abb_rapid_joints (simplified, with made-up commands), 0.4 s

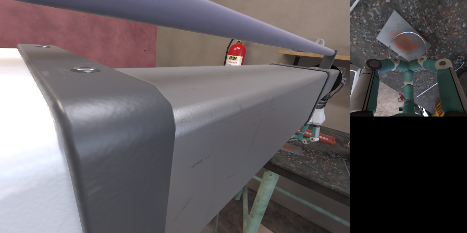R joints 32 278 277 1 -82 61, 921 -549 855, 12 -7 -99, -6 -100 6, 1, tips 0 -7 132, 8 3 133, -8 5 132. Torso joints 619. Camera 254 -205 1154, 89 21 -40, 26 -96 9
MoveAbsJ [32.3,278.0,277.1,0.5,-81.9,60.6], v10, fine, tool0;
g_MoveTo 0.8;
Set_thumb [0.0,-7.4,132.2];
Set_index [7.6,3.2,132.5];
Set_middle [-7.9,5.3,132.1];
Set_torso [619.1];

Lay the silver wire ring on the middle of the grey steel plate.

g_MoveTo 0.0;
Set_thumb [0.0,-1.4,127.4];
Set_index [-1.5,-0.5,125.6];
Set_middle [0.9,-0.7,125.2];
Set_torso [570.5];
